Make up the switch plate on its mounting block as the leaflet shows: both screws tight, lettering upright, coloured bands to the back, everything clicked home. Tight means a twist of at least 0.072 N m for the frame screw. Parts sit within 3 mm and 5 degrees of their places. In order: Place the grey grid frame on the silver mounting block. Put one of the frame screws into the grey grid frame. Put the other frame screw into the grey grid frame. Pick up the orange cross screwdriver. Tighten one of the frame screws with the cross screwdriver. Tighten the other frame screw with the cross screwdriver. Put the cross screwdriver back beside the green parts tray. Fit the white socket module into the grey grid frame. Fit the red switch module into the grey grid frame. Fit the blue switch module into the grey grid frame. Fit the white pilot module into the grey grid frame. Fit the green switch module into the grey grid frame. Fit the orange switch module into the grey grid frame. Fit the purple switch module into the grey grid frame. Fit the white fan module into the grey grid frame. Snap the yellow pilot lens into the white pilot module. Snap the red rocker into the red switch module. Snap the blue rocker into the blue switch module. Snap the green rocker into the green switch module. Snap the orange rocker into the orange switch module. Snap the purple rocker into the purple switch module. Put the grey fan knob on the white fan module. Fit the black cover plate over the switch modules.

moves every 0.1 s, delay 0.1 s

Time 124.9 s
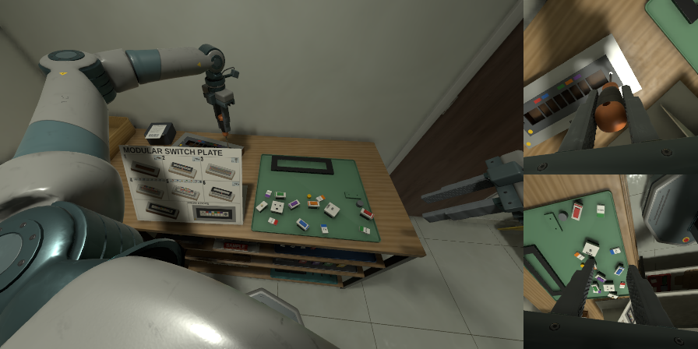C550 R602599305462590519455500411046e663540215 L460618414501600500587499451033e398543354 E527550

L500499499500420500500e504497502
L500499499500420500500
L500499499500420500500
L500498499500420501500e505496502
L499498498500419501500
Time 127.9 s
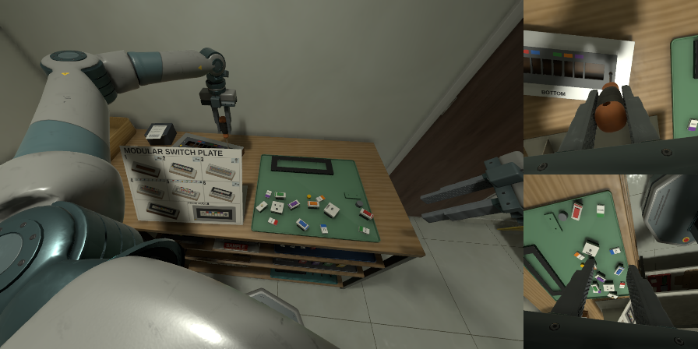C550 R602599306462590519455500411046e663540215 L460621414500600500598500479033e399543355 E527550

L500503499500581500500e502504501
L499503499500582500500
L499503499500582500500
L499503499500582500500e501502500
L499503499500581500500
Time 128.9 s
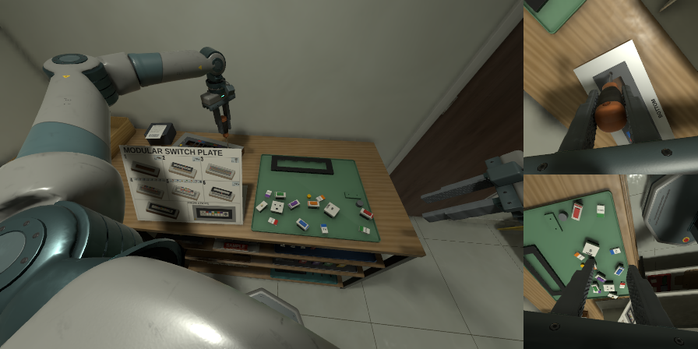C550 R602599306462590519455500411046e663540215 L460620414500600500430500428033e399545355 E527550

L499498499500560500500
L499494499500535500500
L499493499500496500500
L499493498500462500500e502496501
L500495498500438501500e505494502
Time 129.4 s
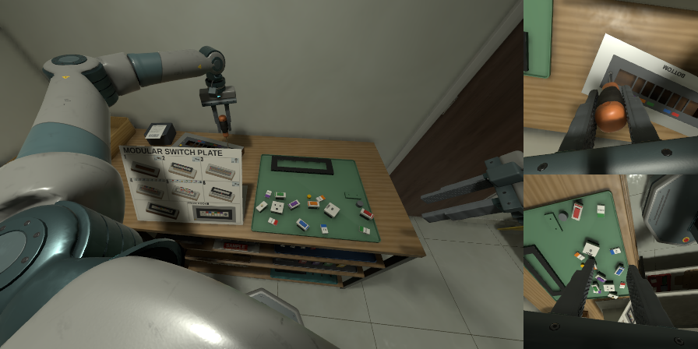C550 R602599305462590519455500411046e663540214 L460619414500600500406500467033e398545354 E527550

L500497498500426500500
L501498499500422500500
L500498500500420500500
L500498499500420500500
L500499499500420500500e502499501
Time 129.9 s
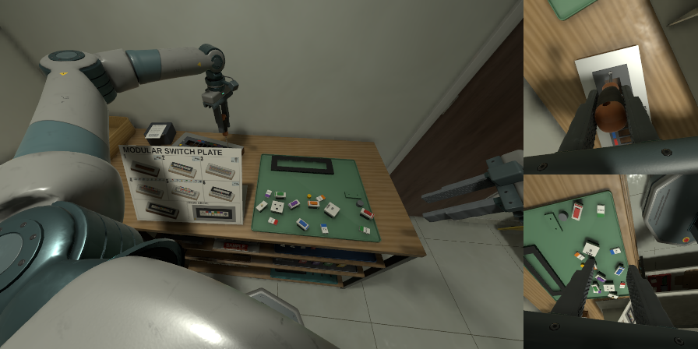C550 R602599305462590519455500411046e663539215 L460618414500600499468500405033e399543355 E527550

L500499499500420500500
L500499499500420500500
L499499499500420500500e502498501
L500499499501420500500
L499499499501420500500
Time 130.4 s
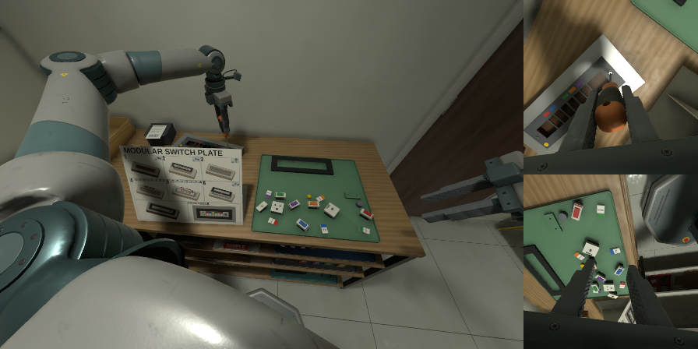C550 R602599305462590519455500411046e663540215 L460619414501600500575499434033e398543355 E527550

L500499499500420500500e503496501
L499499499500420500500
L499498499500420500500
L500498499500420500500
L500498499500420500500e504498502
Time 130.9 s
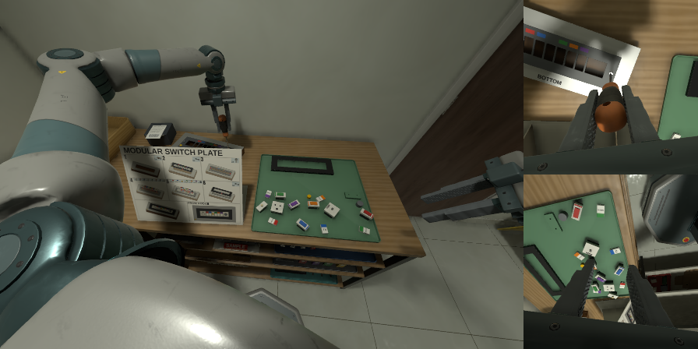C550 R602599305462590519455500411046e663540215 L460619414500600501597500523033e398542354 E527550

L499499499500420500500
L499499499500420500500
L499499498500420500500e506496503
L500499498500420500500
L500499498500421500500
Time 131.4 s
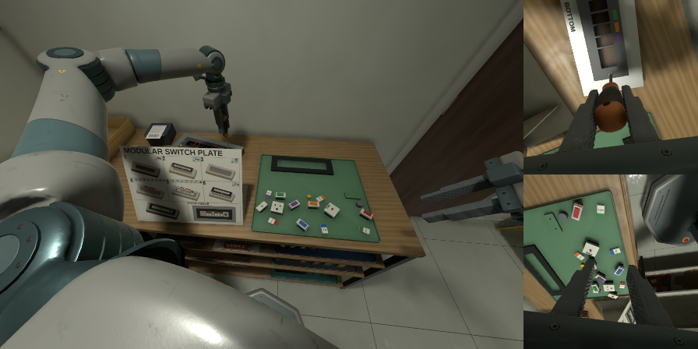C550 R602599305462590519455500411046e663540215 L460619414500600501516500599033e399540354 E527550

L500502498500439500500
L500506499500462500500
L500507499
hold
hold
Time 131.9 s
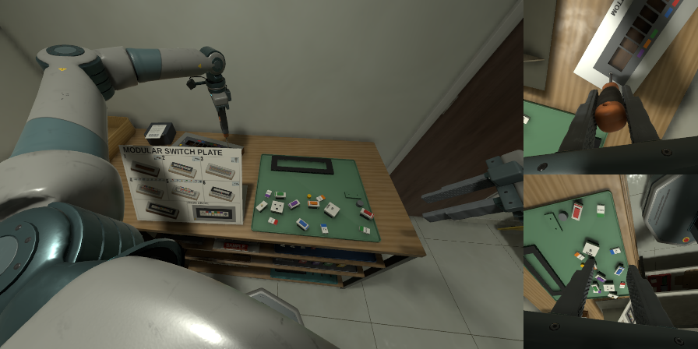C550 R602599306462590519455500411046e663540215 L460620414500600500463500593033e399541355 E527550

hold
hold
L498502499500524500500
L498502499500548500500e502500501
L498502500500568500500
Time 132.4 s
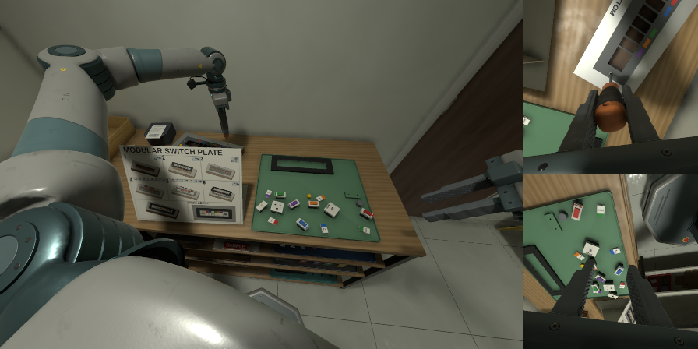C550 R602599306462590519455500411046e663540215 L460620414500600500471500596033e399541355 E527550

L499502499500576500500
L499502499501580501500
L499502499501581500500
L499502499501581500500e501503501
L499502500500581500500
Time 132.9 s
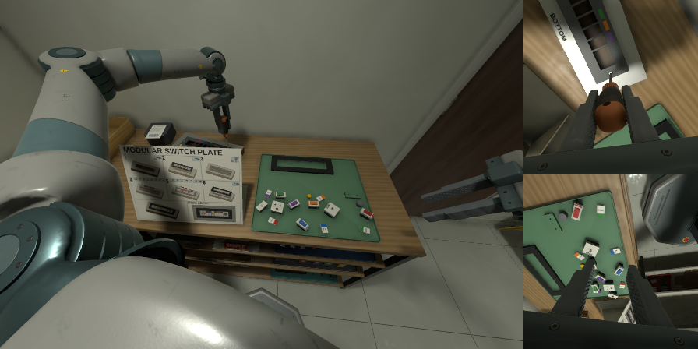C550 R602599306462590519455500411046e663540215 L460620414500600500565500576033e399541355 E527550

L499502500500581500500
L499503499500582500500
L499503499501582500500e501504501
L499503499501582500500
L499503499501581500500
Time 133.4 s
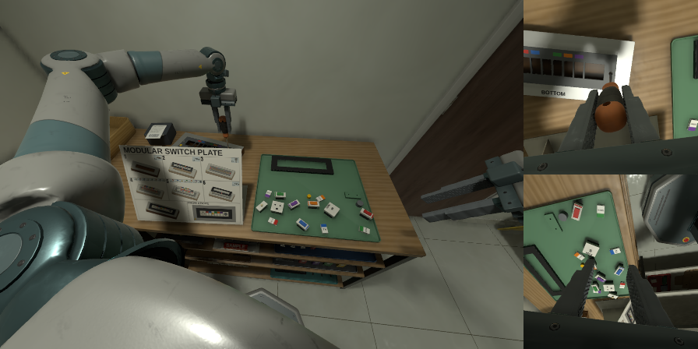C550 R602599306462590519455500411046e663540215 L460620414500600500595500469033e399543355 E527550

L499503499500581500500e502502501
L499503499500581500500
L499503499500581500500
L499503498500581500500
L499503498500582500500
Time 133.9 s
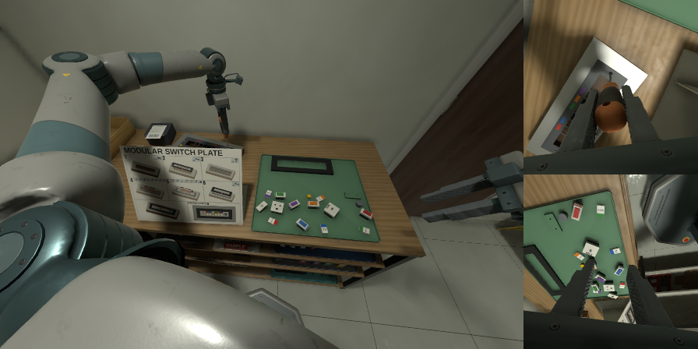C550 R602599306462590519455500411046e663540215 L460620414500600500519500402033e399544355 E527550

L499503498500582500500e502502501
L499503498500582500500
L499503498500581500500
L499503499500581500500
L498502499500579500500e503502502
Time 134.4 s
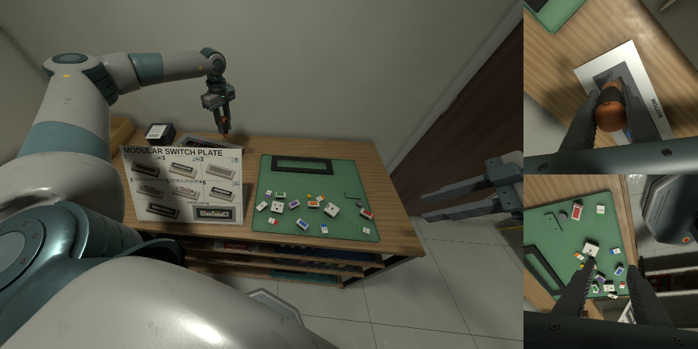C550 R602599306462590519455500411046e663540215 L460620414500600500423500436033e399544355 E527550

L498498499500560500500
L499494499500534500500
L499493499500496501500
L500493498500462501500
L500495498500438501500
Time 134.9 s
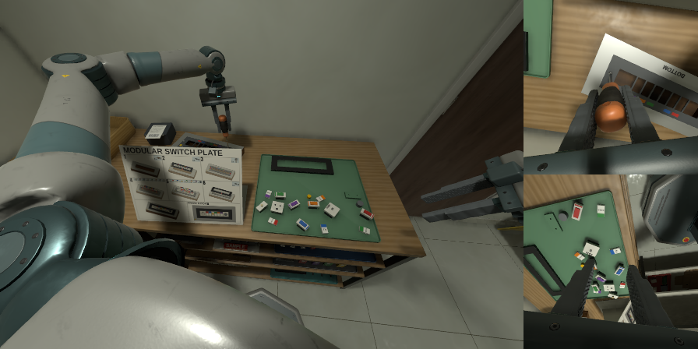C550 R602599305462590519455500411046e663540214 L460619414500600499404500474033e399544355 E527550

L500497498500426500500e503496501
L500498499500422500500
L500498500500421500500
L500498499500420500500
L500499499501420500500
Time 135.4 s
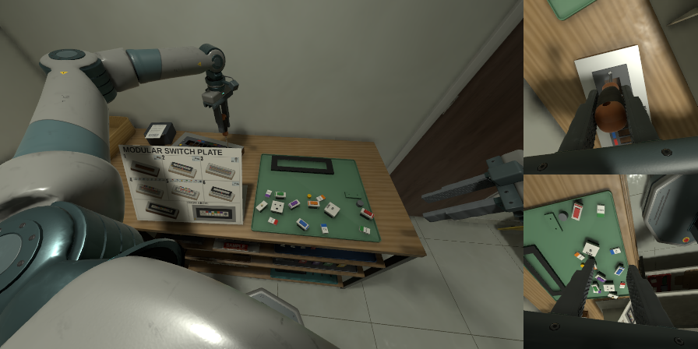C550 R602598305462590519455500411046e663539215 L460618414500600499467499405033e399542355 E527550

L500499499501420500500
L500499499501420500500e502497501
L500499499500420500500
L500499499500420500500
L500499499500420500500
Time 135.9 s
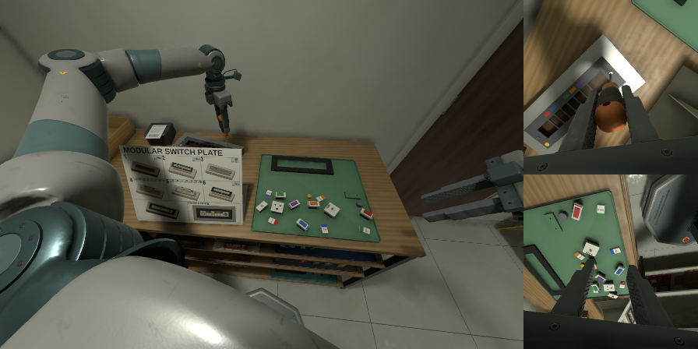C550 R602599305462590519455500411046e663540215 L460619414500600500567500426033e399542355 E527550

L499499499500420500500e504497502
L499499499501420500500
L499499499501420500500
L499498499500420500500
L499498499500420500500e504498502
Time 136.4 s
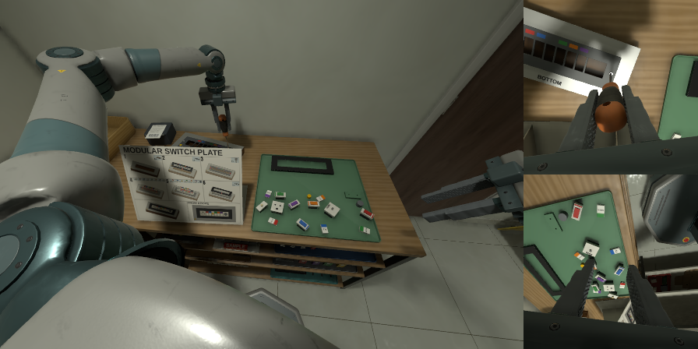C550 R602599305462590519455500411046e663540215 L460619414500600501594500533033e398541354 E527550

L499499499500419500500
L500499498500420500500
L500499498500420500500e504497502
L500499498500420500500
L500499498500421500500
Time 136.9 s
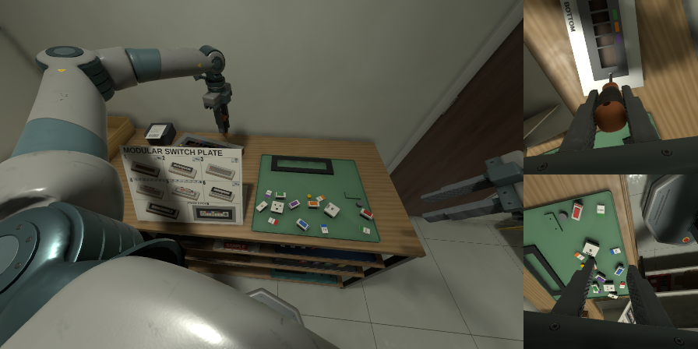C550 R602599305462590519455500411046e663540215 L460619414500600500527500596033e399541354 E527550

L500502498500439500500
L500506499500462500500
L499507499
hold
hold
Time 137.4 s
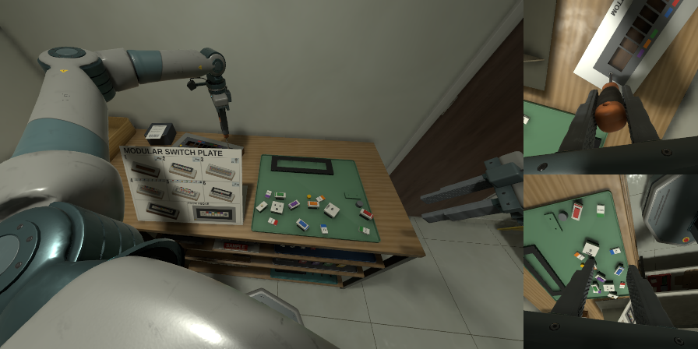C550 R602599305462590519455500411046e663540215 L460621414500600500463500593033e399541355 E527550

hold
hold
L499502499500524501500e503499501
L499502499500548501500
L499502499500568501500
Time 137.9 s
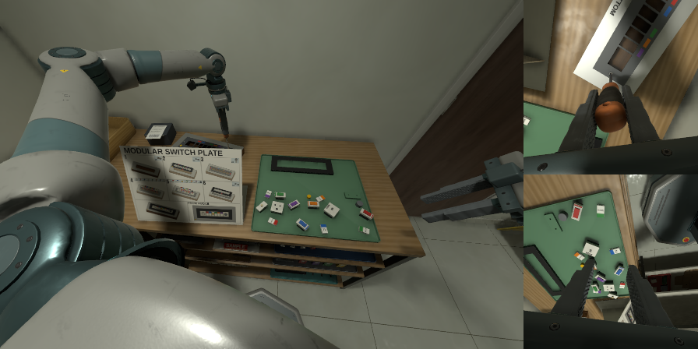C550 R602599306462590519455500411046e663540215 L460621414500600500471500596033e399541355 E527550

L499502500500577500500
L498502500500580500500e502502501
L498502500500581500500
L499502499501581500500
L499502499501581500500
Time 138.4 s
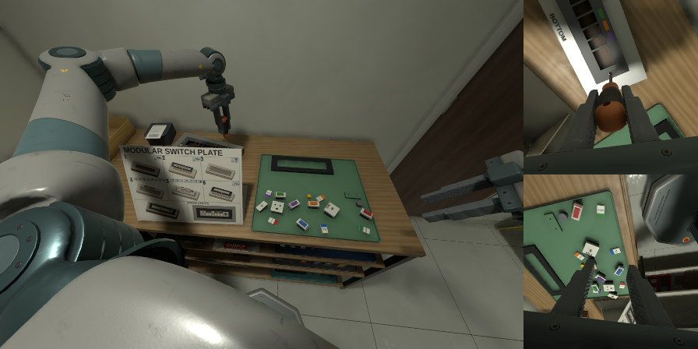C550 R602599306462590519455500411046e663540215 L460620414500600500573500568033e399541355 E527550

L499502499501581500500
L499502499500581500500e503503502
L499502499500581500500
L499503499500581500500
L499503499501574500500
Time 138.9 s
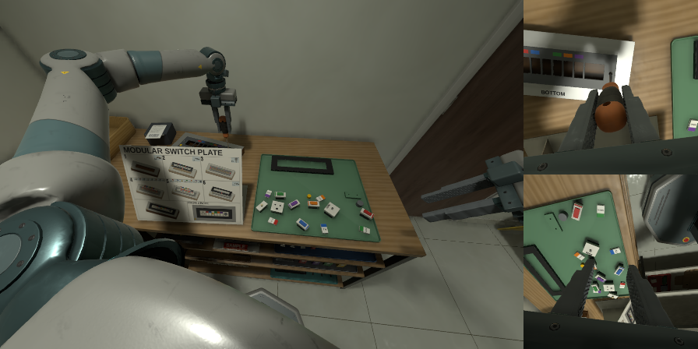C550 R602599306462590519455500411046e663540215 L460620414500600500598500480033e399542355 E527550

L499502499500559500500e502502501
L499502499500545500500
L499502499500534500500
L499502499500530500500
L499502499500528500500
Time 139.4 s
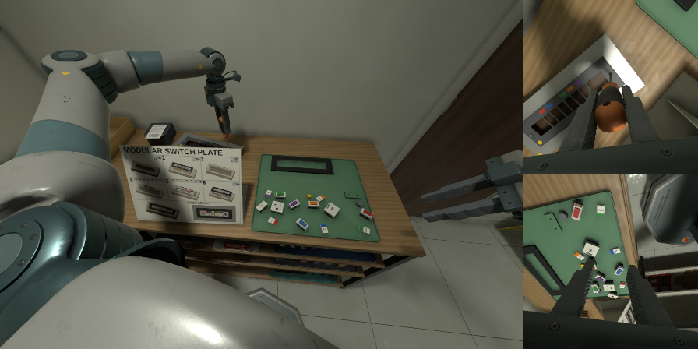C550 R602599306462590519455500411046e663540215 L460620414500600500559499419033e399543355 E527550

L499503499500530500500
L499503498500543500500
L499503498500559500500e502501501
L499503498500571500500
L499503498500578500500
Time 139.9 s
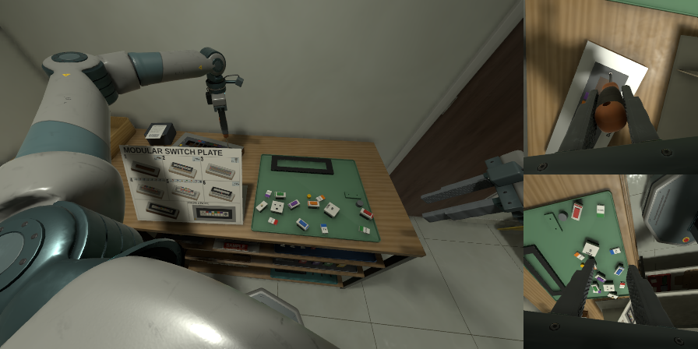C550 R602599306462590519455500411046e663540215 L460620414500600500503500400033e399544355 E527550

L499503499500580500500
L499503499500581500500e502503501
L499503499500581500500
L499503499500581500500
L499500499500567500500
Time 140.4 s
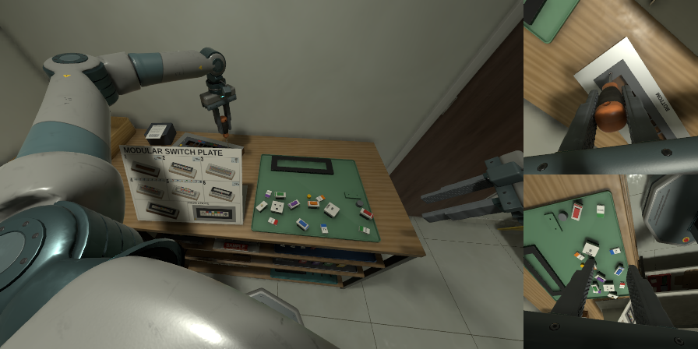C550 R602599306462590519455500411046e663540215 L460620414500600500420500440033e399544355 E527550

L499495499500544500500
L499493499500507500500
L499492498500471500500e501494500
L499493498500443500500e502495501
L500496498500429500500e503494501
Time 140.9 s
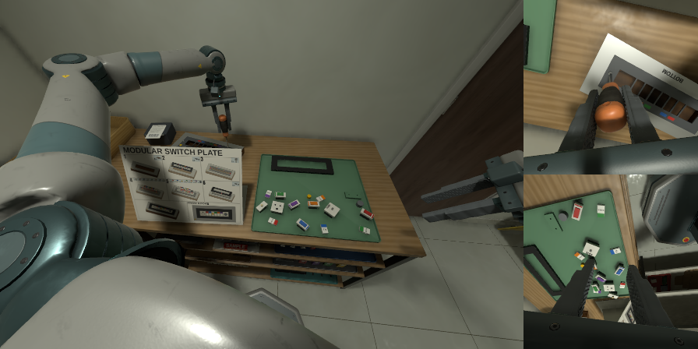C550 R602599305462590519455500411046e663540214 L460619414500600499407500464033e399544355 E527550

L500498499500423500500
L500499500500421500500
L501498500500420500500
L500499499500420500500
L500499498500420500500e502498501
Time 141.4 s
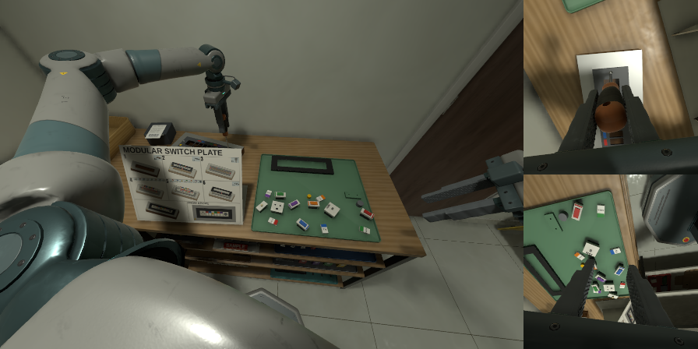C550 R602599305462590519455500411046e663540214 L460618414501600499493499400033e399543355 E527550

L500499498500420500500
L500499499500420500500
L500499499500420500500
L499499500500420500500e504497502
L499499499500420500500
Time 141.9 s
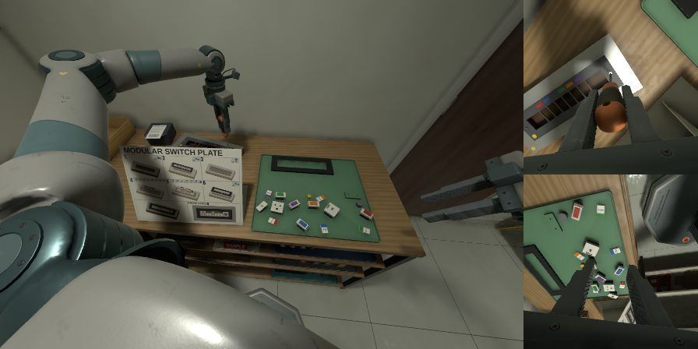C550 R602599305462590519455500411046e663540215 L460619414501600500578499437033e399543355 E527550

L499499499500420500500
L500498499500420501500
L499499499500420501500e505495502
L499499499500420501500
L499499499500420500500
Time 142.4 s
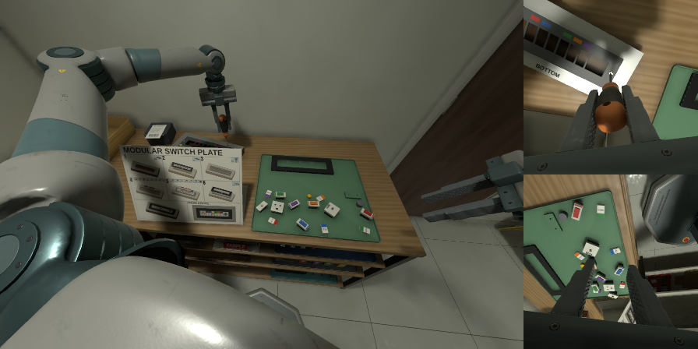C550 R602599305462590519455500411046e663540215 L460619414500600500588500547033e399541355 E527550

L500499498500420500500
L500498498500420500500
L500498498500420500500
L500498499500420500500e504497502
L500501499500432500500
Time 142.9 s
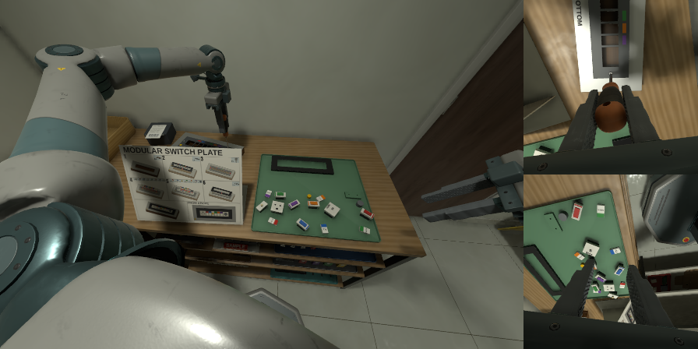C550 R602599305462590519455500411046e663540215 L460619414500600500501500600033e399540355 E527550

L500505499500455500500
L500507498
L499506498
hold
hold
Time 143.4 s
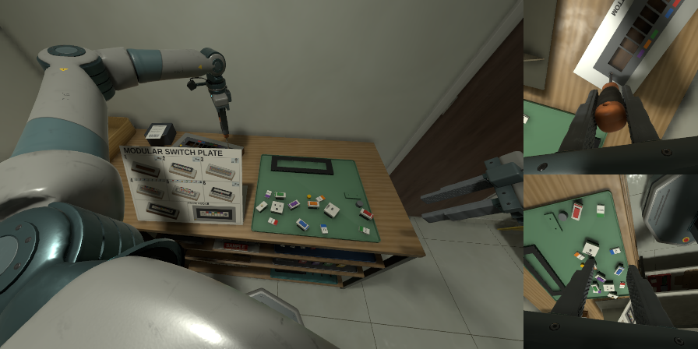C550 R602599306462590519455500411046e663540215 L460621414500600500463500593033e399541355 E527550

hold
L499502499500524501500
L499502499500547501500
L499502500500568501500e504502502
L499502500500576500500
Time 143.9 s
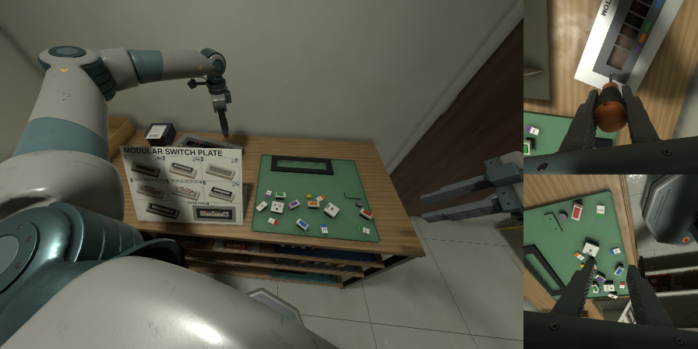C550 R602599306462590519455500411046e663540215 L460621414500600500488500599033e399541355 E527550

L498502500500580500500
L499502499501581500500
L499502499501581500500e501503501
L499502499501581500500
L499502499500581500500
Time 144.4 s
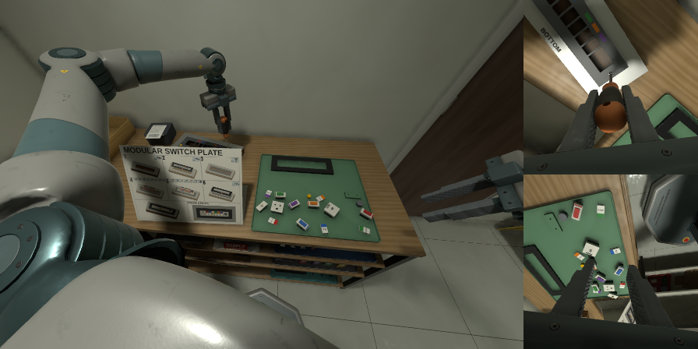C550 R602599306462590519455500411046e663540215 L460620414500600500580500560033e399542355 E527550

L499503500500582500500
L499503499500582500500e503503502
L499503499500582500500
L499503499501581500500
L499503499500581500500
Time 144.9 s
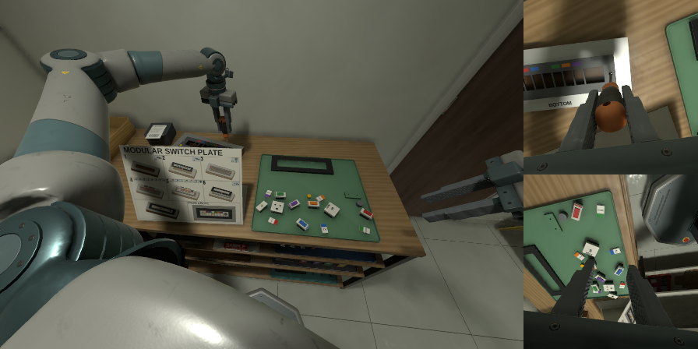C550 R602599306462590519455500411046e663540215 L460620414500600500591500459033e399542355 E527550

L499503499500581500500e502502501
L499503499500581500500
L499503498500581499500
L499503498500581500500
L499503498500582500500
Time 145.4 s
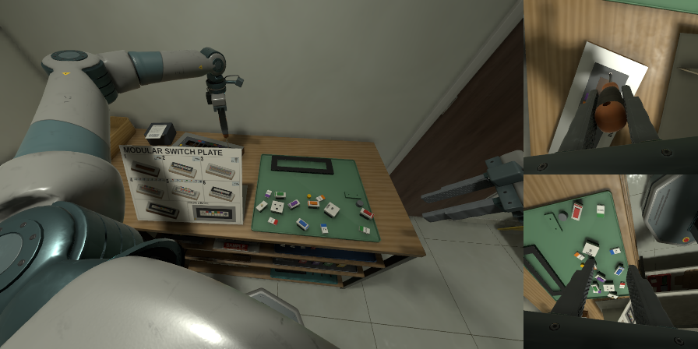C550 R602599306462590519455500411046e663540215 L460620414500600500498500400033e399543355 E527550

L499503498500582500500e503502502
L498503499500579500500
L498503499500566500500
L500499499500484500500
hold
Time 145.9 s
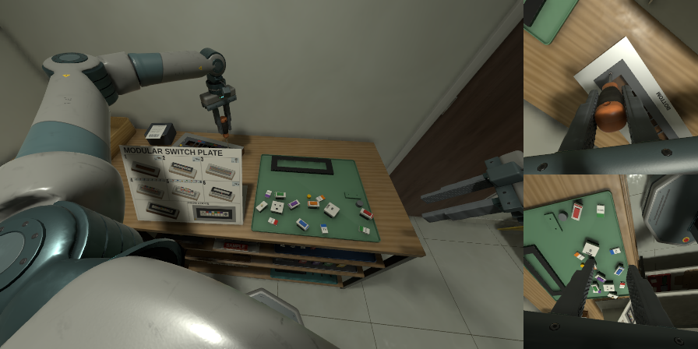C550 R602599306462590519455500411046e663540215 L460621414500600500422500438033e399544355 E527550

L500499499
hold
hold
hold
L500501499500506500500
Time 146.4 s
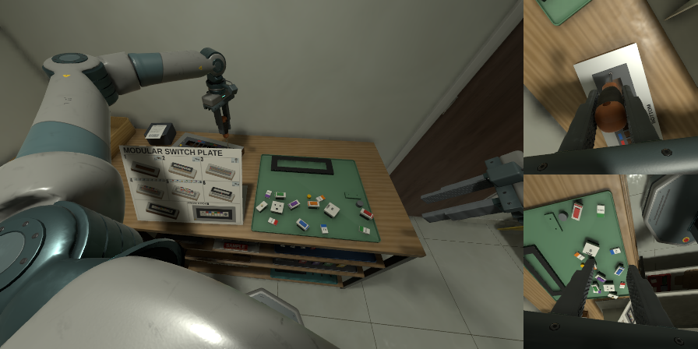C550 R602599305462590519455500411046e663540215 L460621414500600500450500414033e399544355 E527550

L500502499501515500500
L500502499501522500500
L500503499501524500500
L500503500500518500500
hold
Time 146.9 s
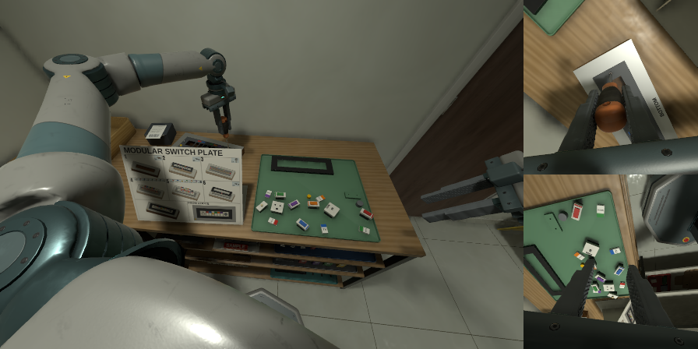C550 R602599306462590519455500411046e663540215 L460621414500600500432500427033e399545355 E527550

hold
hold
hold
hold
L499502499501497499500
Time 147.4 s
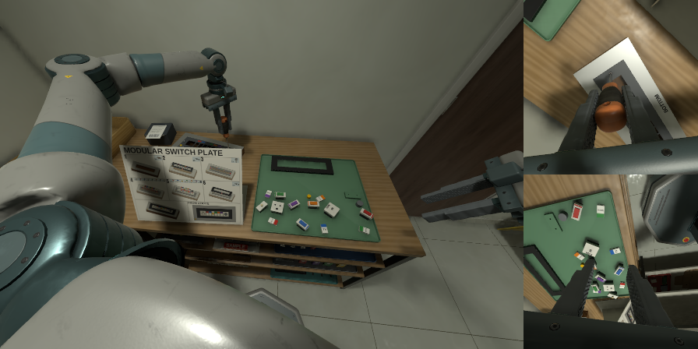C550 R602599306462590519455500411046e663540215 L461621414499600500429499429033e399545356 E527550

L499501499501493499500
L499499499501492499500
L499497500
L500495500
L500494499
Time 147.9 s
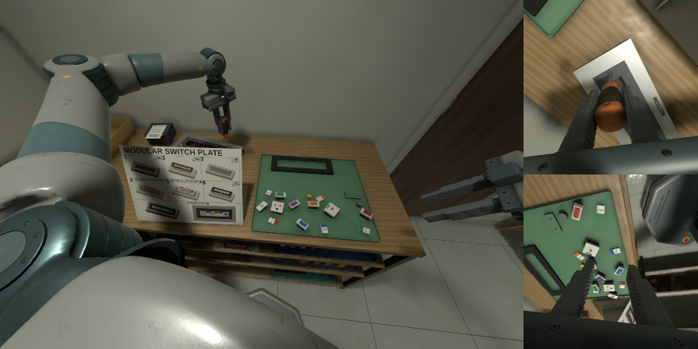C550 R602599306462590519455500411046e663540215 L460621414500600500435500424033e399545355 E527550

L500493499
hold
hold
hold
L500499499
